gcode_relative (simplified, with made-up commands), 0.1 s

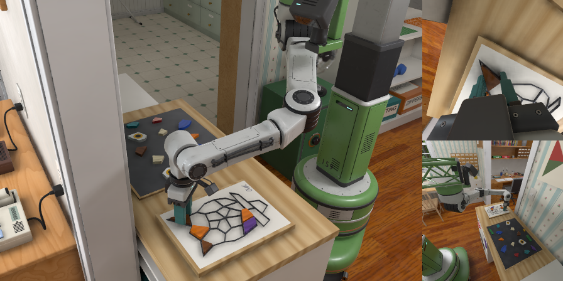R 876 211 39, 0 0 -100, -78 -62 0, 32. Base. Camera 1259 920 818, -46 -70 -55, -84 54 3

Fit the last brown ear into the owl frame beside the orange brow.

G91 G1 X0.0 Y0.0 Z0.0 A0.0 B0.0 C0.0 S45.4
